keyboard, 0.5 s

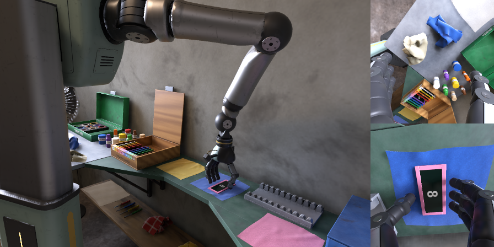R 150 428 827, 0 100 0, -68 0 74, 58, tips 0 -39 145, 23 37 147, 0 36 147, -23 36 147. L -600 151 1177, 0 100 -1, 8 1 100, 126, tips 0 76 145, 23 -74 147, 0 -74 147, -23 -74 147. Base. Camera 454, 1 24 97, 100 -2 0

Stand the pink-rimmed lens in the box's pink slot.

R> d1 f6 s1
